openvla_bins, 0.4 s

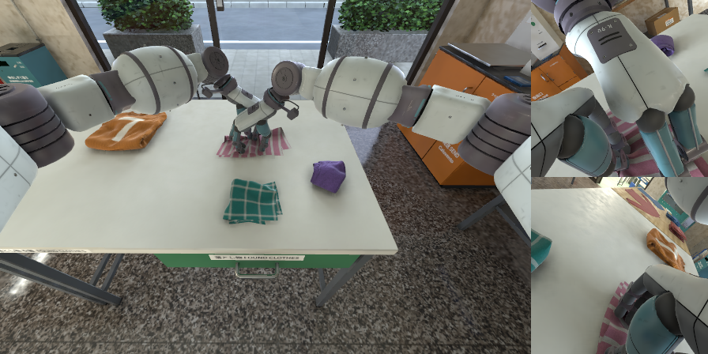R -46 -101 696, 1 61 79, -100 2 0, 45, tips 21 25 153, 30 91 154, 6 90 154. L -45 -154 744, 1 72 70, -100 1 0, 0, tips 21 -48 154, 30 -64 155, 6 -61 153. Base. Head 0 48. Camera 1272, 0 -67 -74

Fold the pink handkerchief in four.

129 127 127 128 128 128 94 128 129 128 127 126 128 128 128 128 128 126 126 125 128 128 0 128 128 128 128 128 128 128 128 128 128 128 128 128 128
